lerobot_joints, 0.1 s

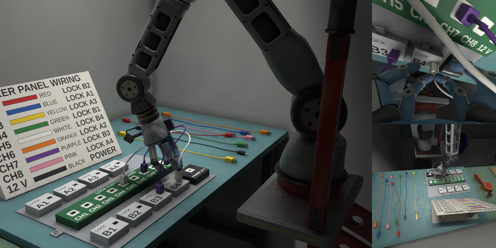R joints -17 32 121 -5 51 85, 642 92 53, -36 -18 -91, 44 -90 0, 47, tips 18 -31 131, 18 32 130, -18 8 147, -18 -9 147. Torso joints 391. Base. Camera 50 986 533, 50 -81 -31, -85 -53 1
{"j1.pos": -17.2, "j2.pos": 31.9, "j3.pos": 121.0, "j4.pos": -4.9, "j5.pos": 51.0, "j6.pos": 84.8, "grip.pos": 37, "thumb_x.pos": 18.4, "thumb_y.pos": -31.2, "thumb_z.pos": 130.9, "index_x.pos": 18.4, "index_y.pos": 32.1, "index_z.pos": 130.3, "middle_x.pos": -18.4, "middle_y.pos": 8.3, "middle_z.pos": 146.7, "ring_x.pos": -18.4, "ring_y.pos": -8.8, "ring_z.pos": 146.5, "t1.pos": 391.4, "forward.pos": 0.0, "left.pos": 0.0, "turn_left.pos": 0.0}

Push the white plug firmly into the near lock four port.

{"j1.pos": -17.2, "j2.pos": 32.7, "j3.pos": 121.2, "j4.pos": -5.0, "j5.pos": 50.0, "j6.pos": 84.9, "grip.pos": 37, "thumb_x.pos": 18.4, "thumb_y.pos": -31.2, "thumb_z.pos": 130.9, "index_x.pos": 18.4, "index_y.pos": 31.7, "index_z.pos": 129.9, "middle_x.pos": -18.4, "middle_y.pos": -4.9, "middle_z.pos": 140.7, "ring_x.pos": -18.4, "ring_y.pos": 4.0, "ring_z.pos": 140.6, "t1.pos": 391.4, "forward.pos": 0.0, "left.pos": 0.0, "turn_left.pos": 0.0}
